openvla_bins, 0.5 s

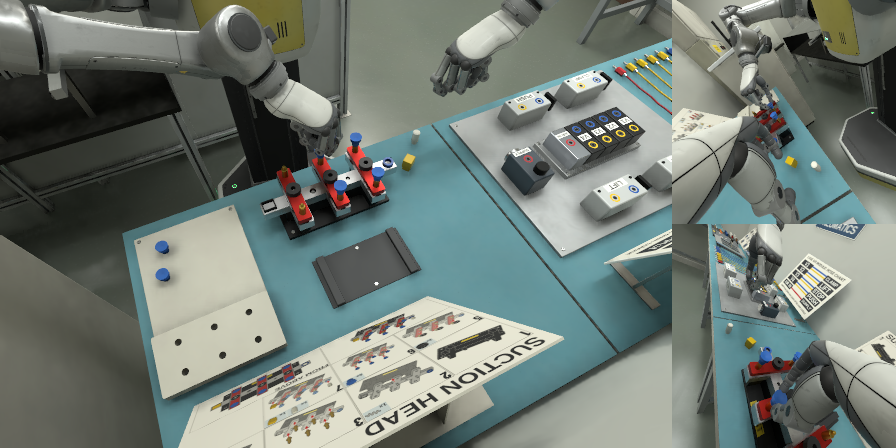R -30 -141 695, 5 50 86, 94 27 -21, 8, tips 16 33 134, 17 67 135, 7 48 68, -11 46 60. L 234 -261 726, 0 51 86, 90 -37 21, 28, tips 15 -20 122, 16 -82 123, 7 -47 80, -11 -43 71. Base. Camera 642, 0 -51 -86

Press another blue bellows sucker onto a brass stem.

127 126 123 128 128 128 44 127 121 129 128 136 128 128 128 130 128 128 130 128 128 128 128 128 128 69 128 128 128 128 128 128 128 128 128 128 128 128 128 128 128
